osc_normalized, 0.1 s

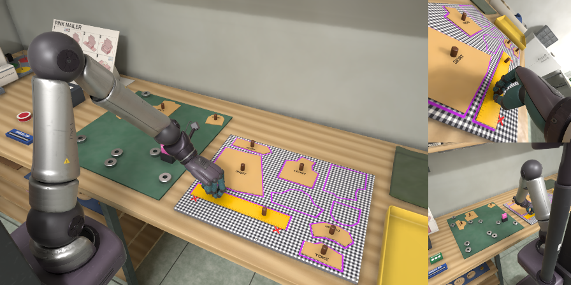R 415 -211 32, -1 -13 -99, 0 -99 13, 4, tips 15 36 124, 24 53 125, 6 56 125, -10 43 56, -22 42 51. Base. Camera -182 -523 746, 70 36 -61, 45 -89 -1

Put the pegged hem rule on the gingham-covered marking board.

[0.000, 0.000, 0.000, 0.000, 0.000, 0.000, 1.00, 0.000, 0.000, 0.000, 0.000, 0.000, 0.000, 0.000, 0.000, 0.000, 0.000, 0.000, 0.000, 0.000, 0.000, 0.000, 0.000, 0.000, 0.000]
